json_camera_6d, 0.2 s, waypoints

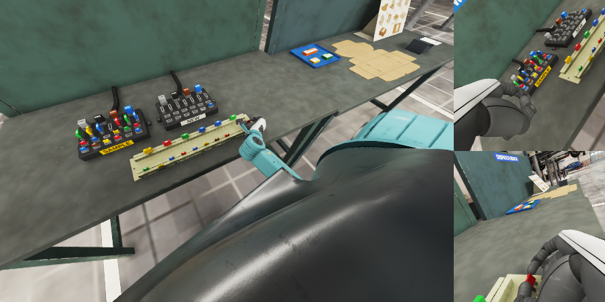R 93 -136 685, -40 -37 83, 88 -40 25, 7, tips 18 31 106, 19 61 108, 6 45 63. L -428 162 240, 0 54 84, 21 82 -53, 0, tips 33 -78 95, 29 -110 121, 6 -40 64. Base. Camera 528, 0 -54 -84
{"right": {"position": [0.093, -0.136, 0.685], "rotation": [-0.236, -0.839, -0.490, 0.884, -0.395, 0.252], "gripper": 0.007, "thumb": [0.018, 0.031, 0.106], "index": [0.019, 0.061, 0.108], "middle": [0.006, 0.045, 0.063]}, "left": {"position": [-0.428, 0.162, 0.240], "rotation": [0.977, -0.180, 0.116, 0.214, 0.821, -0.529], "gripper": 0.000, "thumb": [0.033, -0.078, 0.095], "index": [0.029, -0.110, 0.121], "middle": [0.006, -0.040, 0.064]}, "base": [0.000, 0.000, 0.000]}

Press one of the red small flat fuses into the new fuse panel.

{"right": {"position": [0.095, -0.134, 0.683], "rotation": [-0.236, -0.840, -0.489, 0.883, -0.395, 0.252], "gripper": 0.000, "thumb": [0.017, 0.033, 0.105], "index": [0.019, 0.056, 0.105], "middle": [0.006, 0.045, 0.063]}, "left": {"position": [-0.428, 0.162, 0.240], "rotation": [0.977, -0.180, 0.116, 0.214, 0.822, -0.528], "gripper": 0.000, "thumb": [0.033, -0.078, 0.095], "index": [0.029, -0.109, 0.121], "middle": [0.005, -0.040, 0.064]}, "base": [0.000, 0.000, 0.000]}
